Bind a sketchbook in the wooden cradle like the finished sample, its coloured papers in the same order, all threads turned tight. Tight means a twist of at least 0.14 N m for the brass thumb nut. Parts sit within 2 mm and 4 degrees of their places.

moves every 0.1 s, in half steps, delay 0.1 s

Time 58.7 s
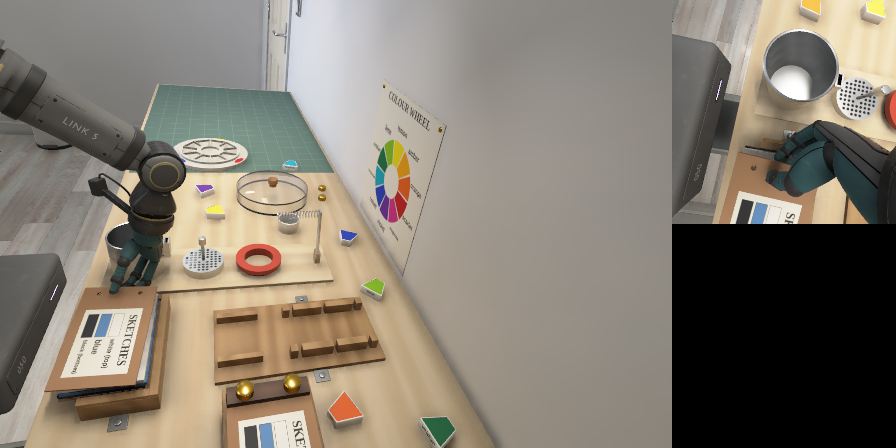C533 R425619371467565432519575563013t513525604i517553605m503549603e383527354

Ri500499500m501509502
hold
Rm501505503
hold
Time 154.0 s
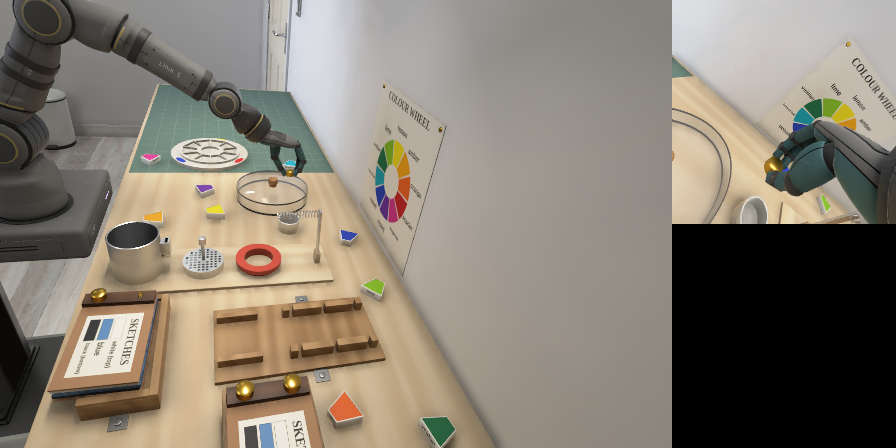C533 R481603463521598504596478515014t513525604i520553606m505550605e378532443

R419488342493500511500
R419494342493496513500
R421498342493488515500
R421502342495482516500
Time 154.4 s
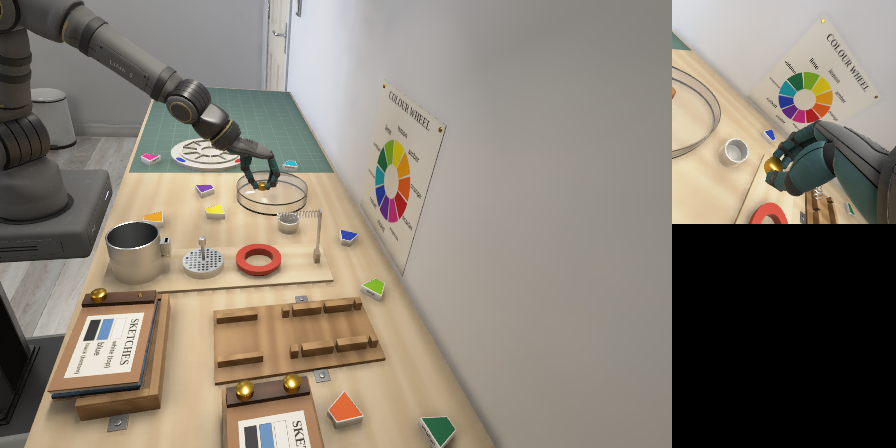C533 R469601439516599501597484515014t513525604i520553606m505550605e366527433

R423504344497474516500
R423506344497468514500
R423506344499460512500
R421504342499454508500
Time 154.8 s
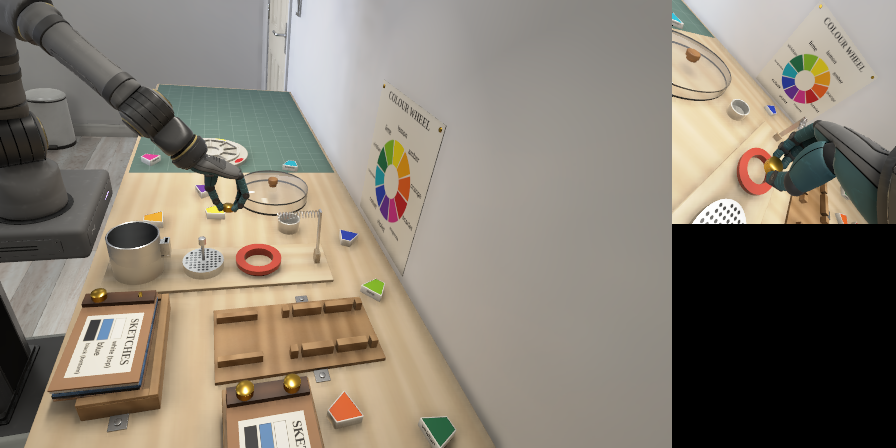C533 R456602414508600500596492528014t513525604i520553606m505550605e361527429

R421504342502446506500
R419502342504440502500
R421504344506436500500
R421508348506434498500
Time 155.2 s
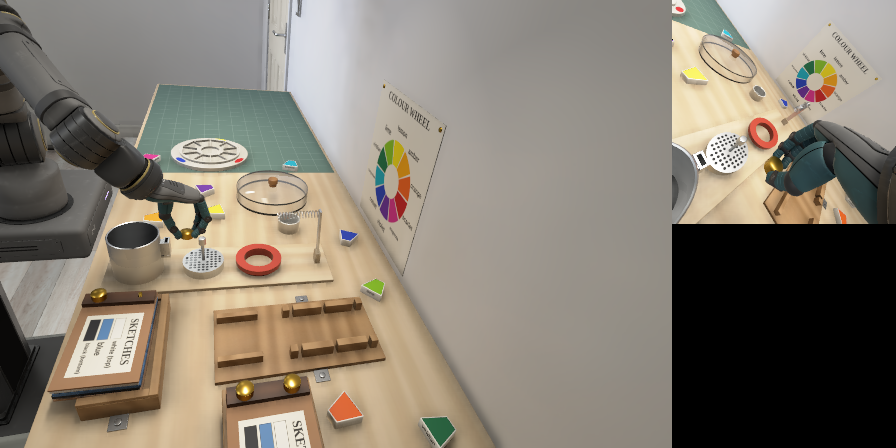C533 R444603390505600503584494554014t513525604i520553606m505550605e363530418

R434522375506444498500t500513496i499491497
R453542416504462498500
R474548454
R490538481500490500500t501511497i499493497m500496498
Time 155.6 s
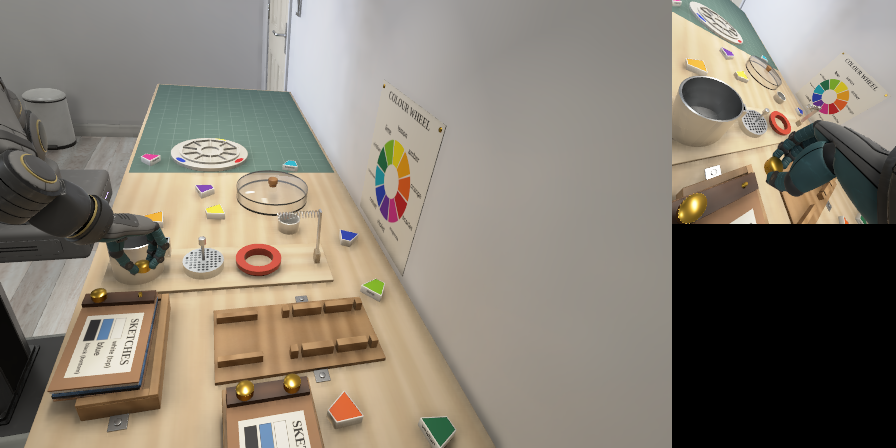C533 R435606371505600507566491575014t512525604i520553606m505550605e367539402

R498522494t501508498i499494498m500497499
hold
hold
hold
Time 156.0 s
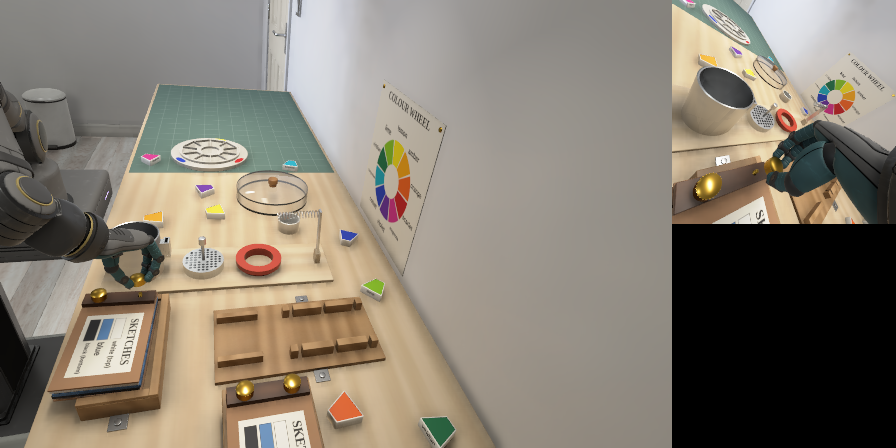C533 R434610370505600507563491577014t512525604i520553605m505551605e368541399

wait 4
R502498502
hold
hold
R496514504504500500500t502511497i498493498m500496498
R493526507508500499500
R493532507
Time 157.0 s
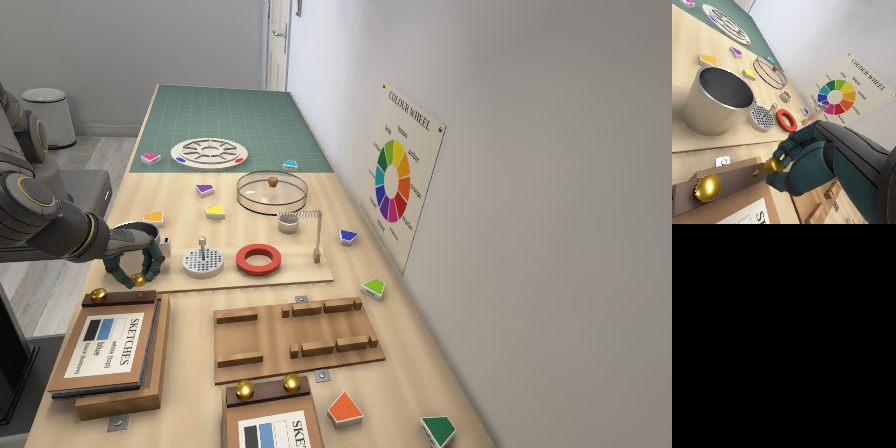C533 R434611370505600508563491577014t512525604i520553605m505551605e368541399

R496530504506500502500
R500522504
R504516502
R504510504
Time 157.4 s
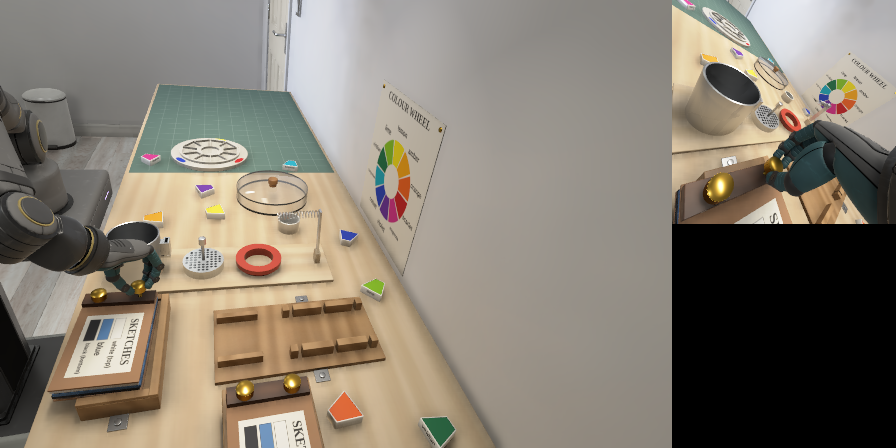C533 R433615371505599511563488576014t513525604i519553605m505550605e368543397

R504508504
R504508502
R502512502
R500510500
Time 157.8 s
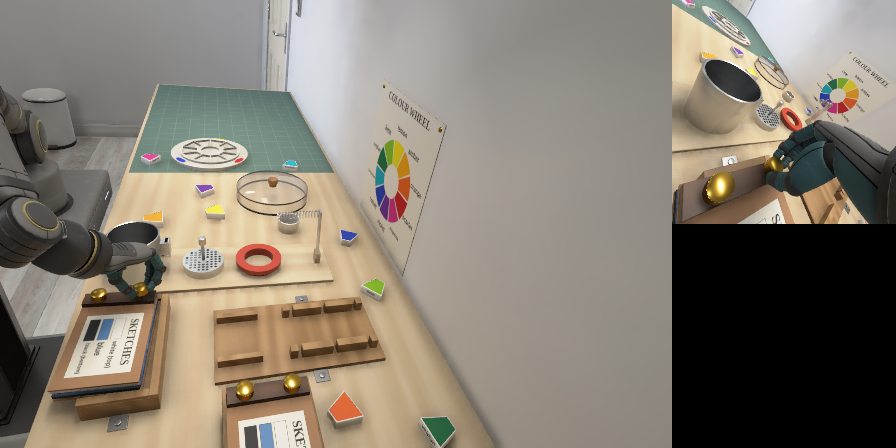C533 R434617371504599511563488576014t513525604i519553605m505550605e368543397

R498508500500508500500t501513497i499492498
R498506500498548500500t501514496i499491498m500495499
R498506500496594502500t502515495i499490497m500494498
R496506502495630506500
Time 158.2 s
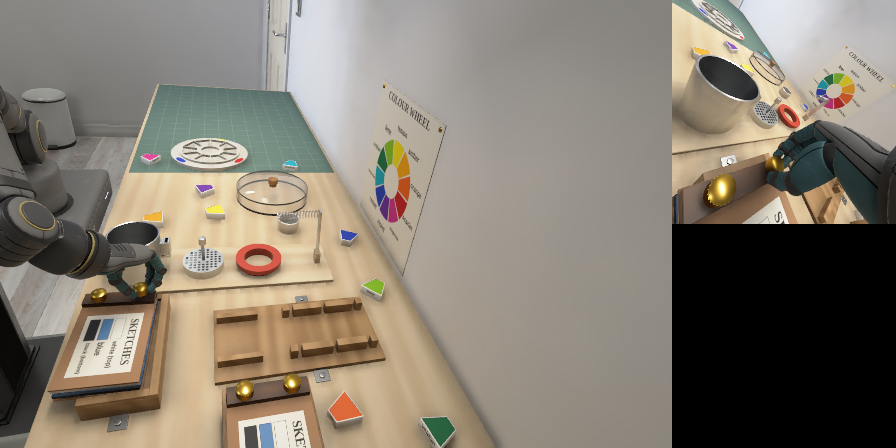C533 R434617371506599510572489569013t512526604i520553606m505550605e368542397

R494506502493646511500
R492506501493644515500
R492506501495634516500
R492506501497620514500
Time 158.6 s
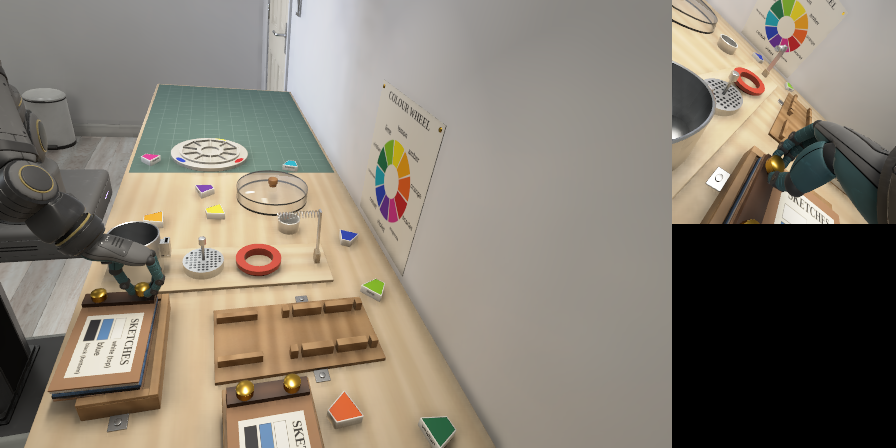C533 R434618371505600502600495504012t511526604i520552605m506550605e361531412

R494504500497602508500
R496502500498588504500
R498502500498576500500t503511497i498488496
R500502502500570500500
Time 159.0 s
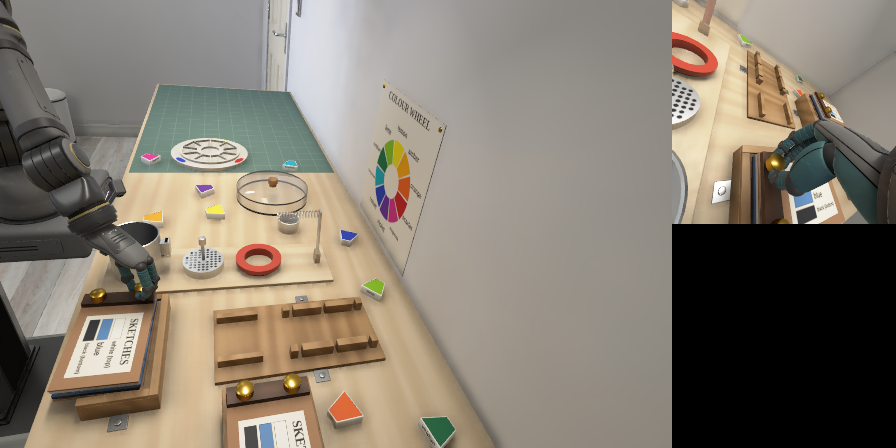C533 R432618371499600501587501451011t512528603i521554606m505549605e360527424

R500502502498568498500
R500502504500572500500
R500502502498584500500
R500502500498598500500t503512496i497488496m500497499
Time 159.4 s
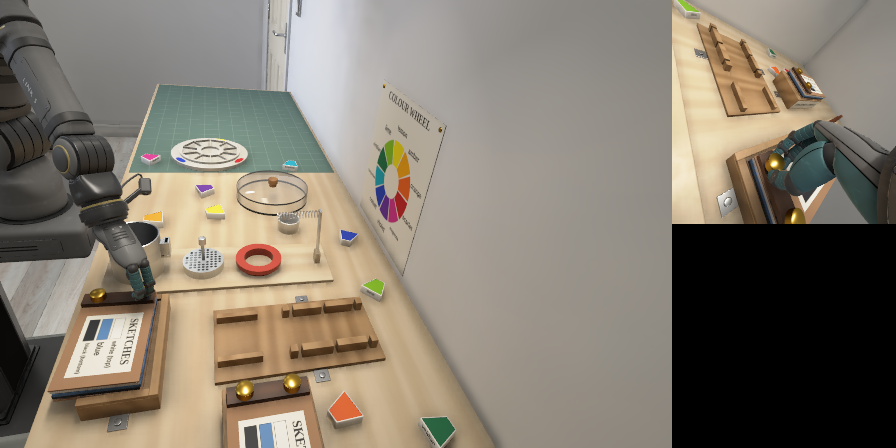C533 R432618372500600502564502423011t513527604i521554605m505548604e363527430

R500500498496614500500
R500500498494630500500e584532539
R500500500494644500500
R500500502496654500500
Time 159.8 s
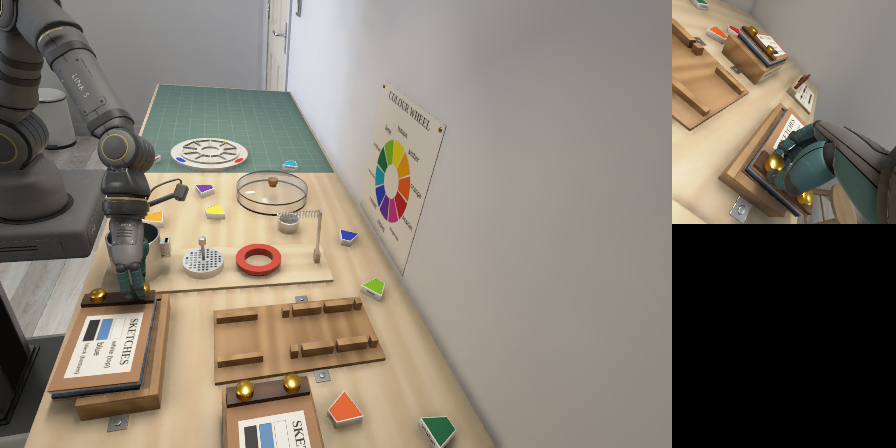C533 R432618372500600502509502400011t514527604i521554605m505548604e372529436

R502500504496658502500
R504502506498660502500
R505502508500658502500
R505504508500656500500
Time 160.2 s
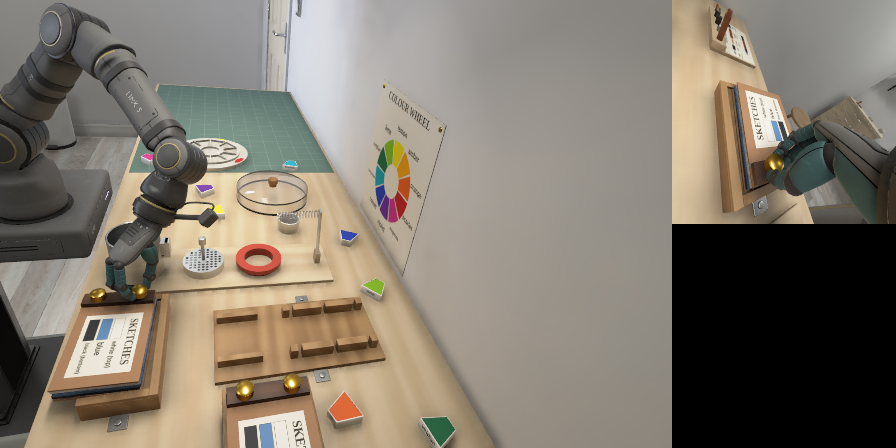C533 R432618371500600500431500427011t514527604i521554605m505548604e389540438

R504502506500656500500
R504502506502656500500t501513496m500499500
R504502504502634502500
R502502502502590502500
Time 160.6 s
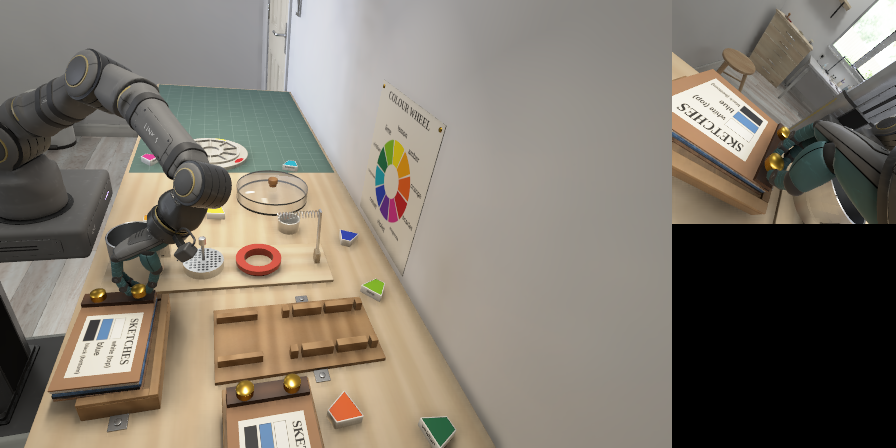C533 R433618372501600499400501503011t514527604i521554605m505548605e401555428

R502502502502548502500
hold
hold
Rt502508498i498490497m500500499
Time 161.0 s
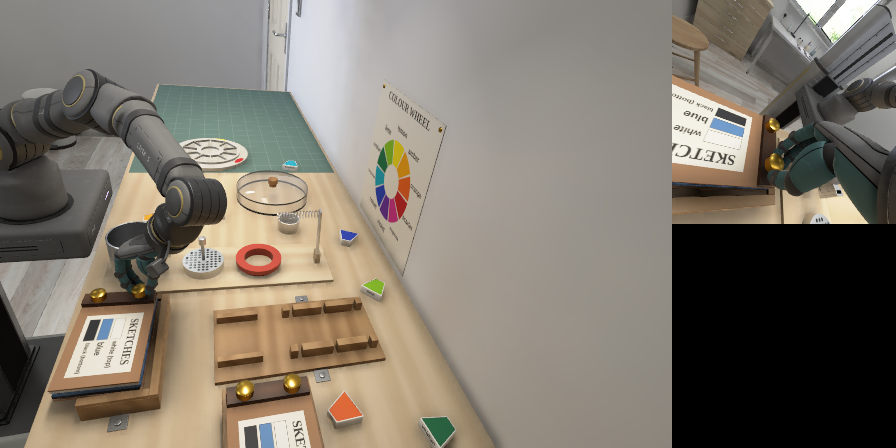C533 R433618372500600500405500532011t513527604i521554605m505548605e403561420

hold
hold
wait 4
Rt501505499i498494498
R500500500500498500500t500501500i500499500
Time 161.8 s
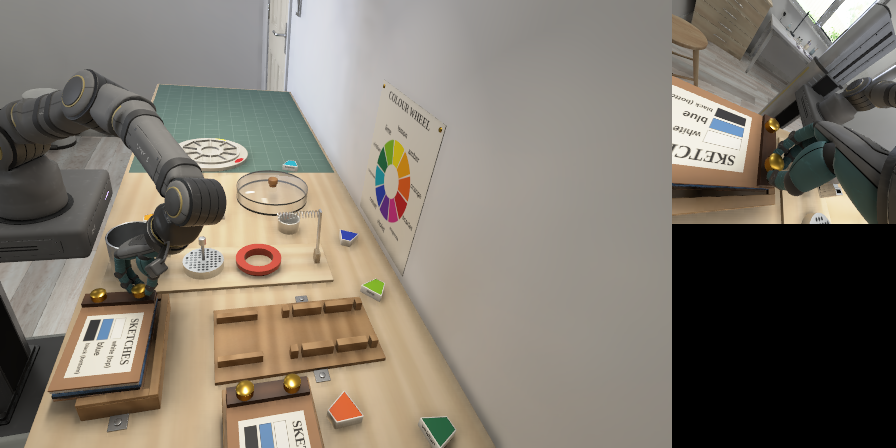C533 R433618372500600500405500532012t513527604i521554605m505549604e403561420

Rt500499500i500501500m500501500
R500500498500500500500t500499500i500501500m500502500
R498498496t500498500i500502500m500503500
R498496494t500497500i500502500m500503500
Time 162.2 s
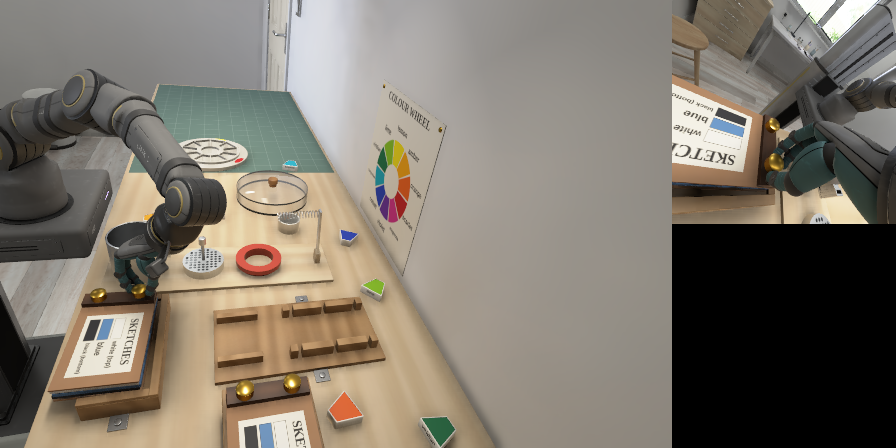C533 R433618372500600500405500531015t513525604i521556606m505550604e403561420

R498496494t500494500i500505500m500509501
Rt500494500i499504500m500510501
R500498496t500497500i499502499
Rm500502500
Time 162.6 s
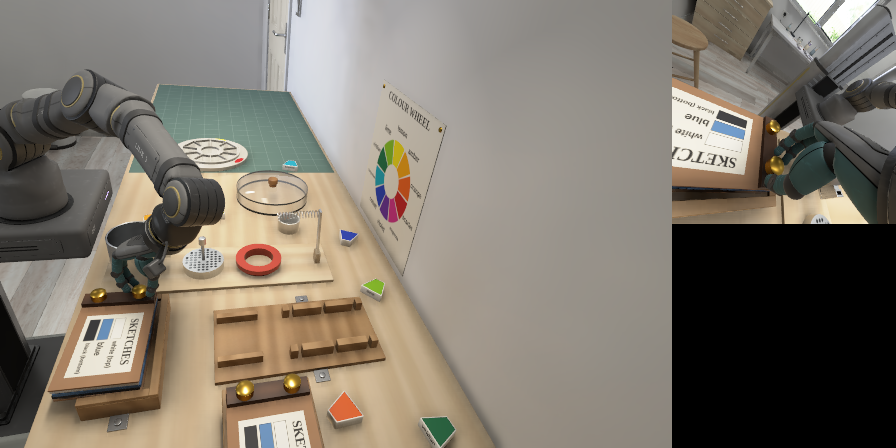C533 R433618372500600500405500532026t513520604i521560606m505558605e403561420

hold
R500500500
hold
hold
R500500500500454500500t500499500i500501500m500501500
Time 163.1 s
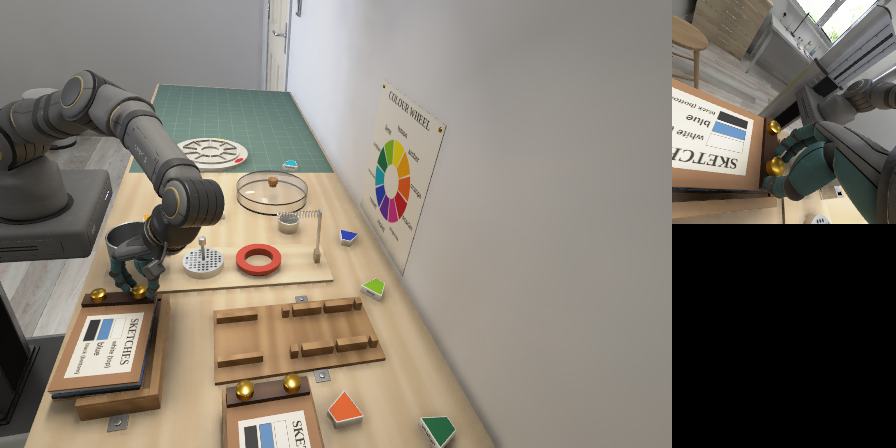C533 R433618371500600500405500532028t513519604i520560605m505560605e403561419

R500500500500408500500
R500498502500368500500
R498496502500352500500
R498496502500344502500e432402582
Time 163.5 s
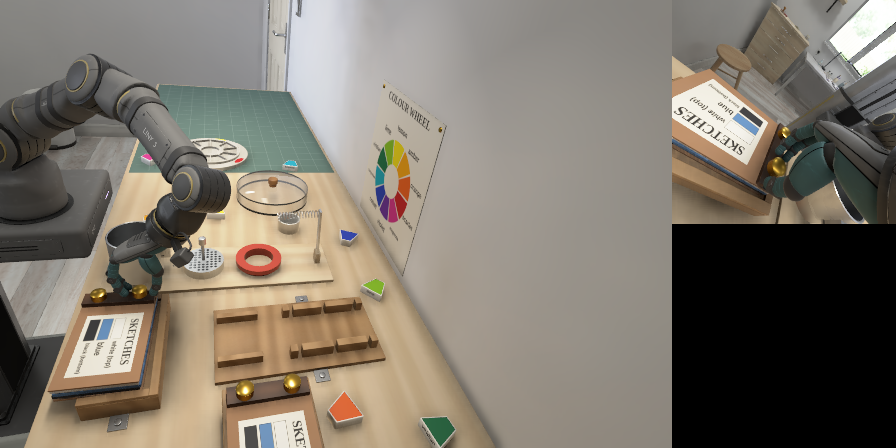C533 R433618371501600500401501487030t512518604i520561605m505561605e402556427

R500498502500342502500
R502500504500342502500
R502500504500342502500
R502502506500342500500
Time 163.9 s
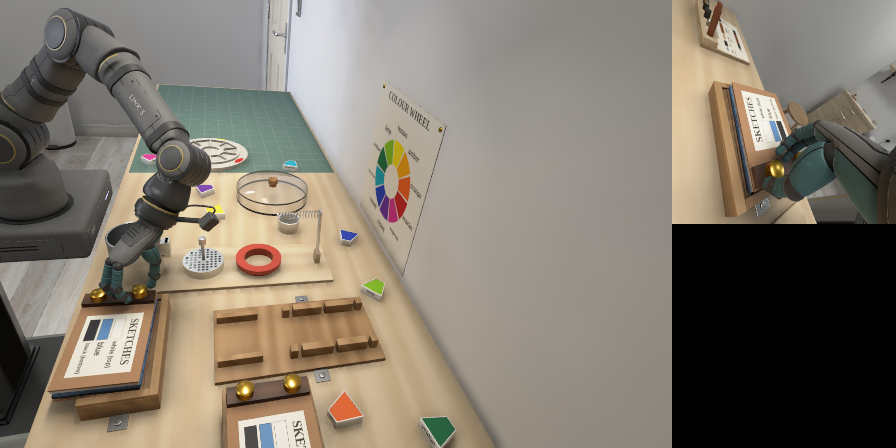C533 R433618371500600500443500418030t512518604i520561605m505561605e391541438

R500502506500344500500
R502502506500354500500
R503502508500364500500
R502502506500380498500
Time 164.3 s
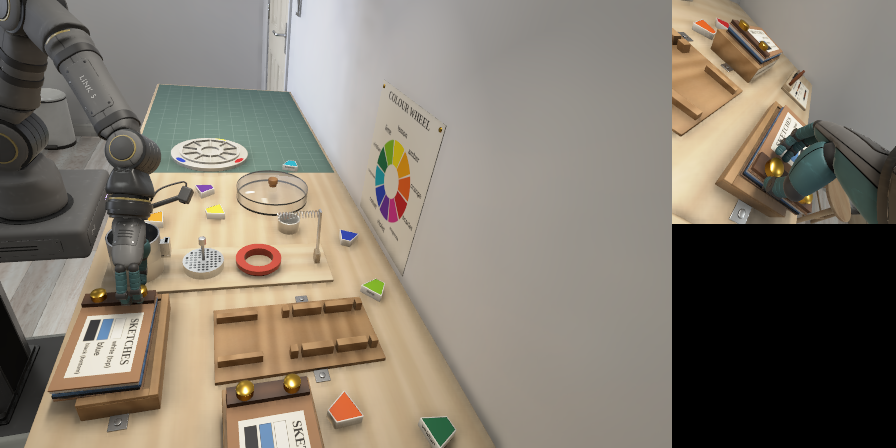C533 R433618371499600501520501402030t512518604i520561605m505561605e374530437

R500498502500400498500
R500496498498416498500
R502494494498426498500
R502496496498430498500
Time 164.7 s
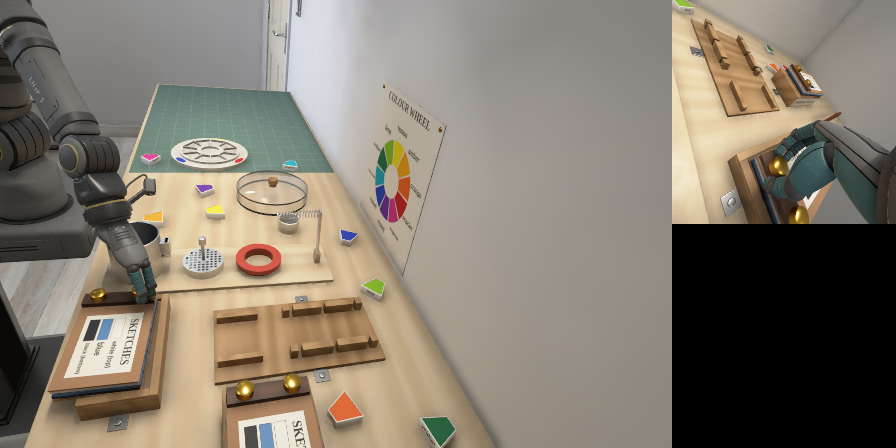C533 R432618372499600501568502427030t512518604i520561605m505561605e364527431

R502496496498432498500
R502498498500422498500
R502498498500404498500
R506496498500384496500
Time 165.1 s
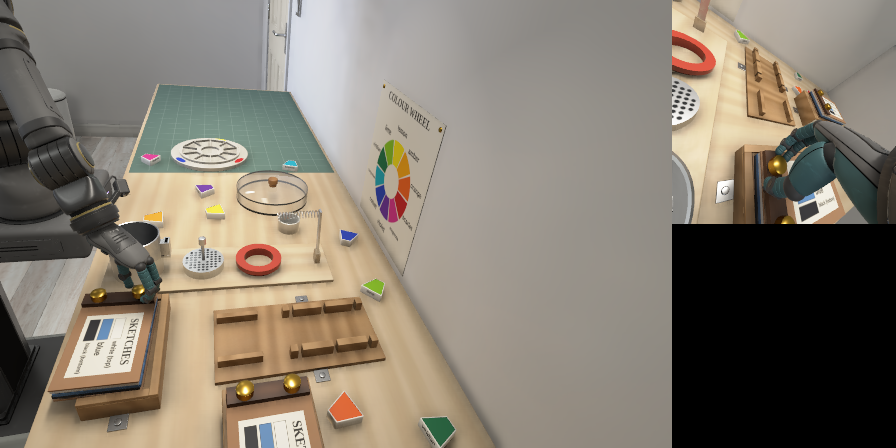C533 R432618372498600500591502458030t512518604i520561605m505561605e360527425

R506496498502366496500
R506496500502354496500
R502498500502348496500
R498500498502346498500
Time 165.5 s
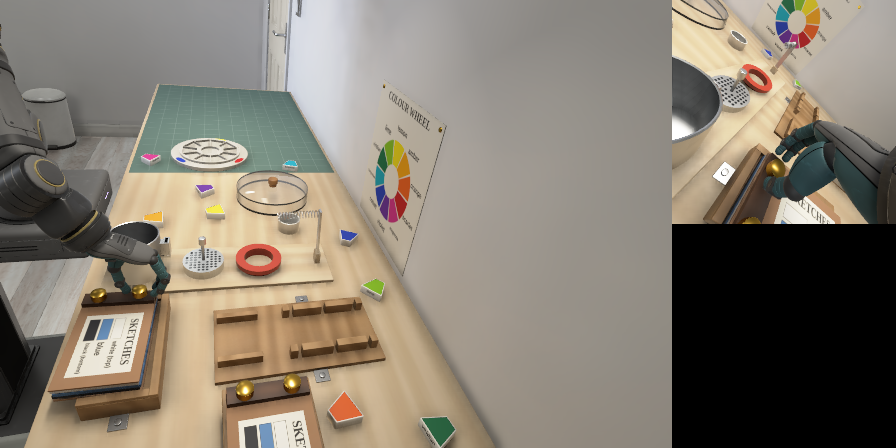C533 R433618372499600500596501526030t512518604i520561605m505561605e362531413

R498500498502344498500
R498500498500344500500
R498500500500344500500
R498500500500344500500t500503500i500498500m500497500
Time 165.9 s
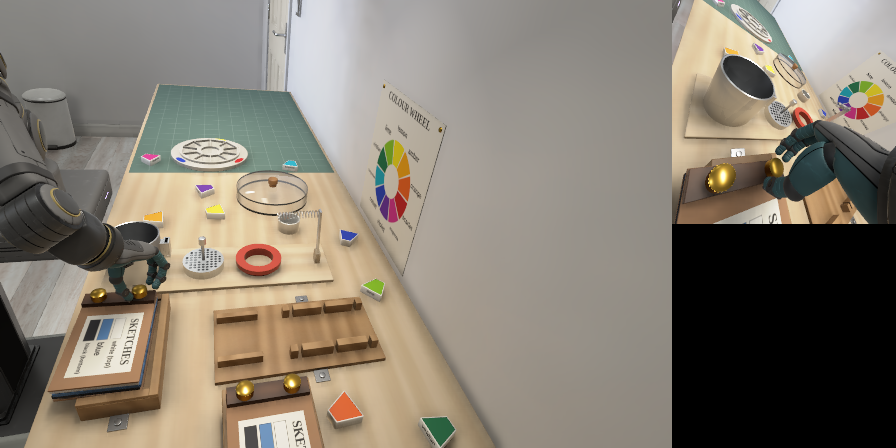C533 R433618372500600499545500589030t512518604i520561605m505561605e370542399

R498500500500346502500t500505500i500496500m500495500
R500500500500356502500m500495500
R500498500500396502500t500504500i500496500m500495500
Rt500504500i500497500m500495500
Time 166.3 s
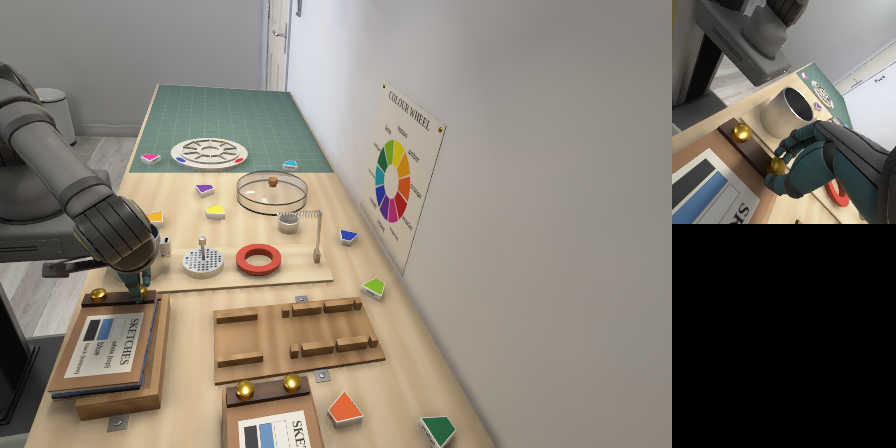C533 R433618371501600500466501594022t513522604i520557605m505556605e382555394

R500498502i500497500m500495500
Rt500499500i500497500m500495500
Ri500496501m500500499
hold
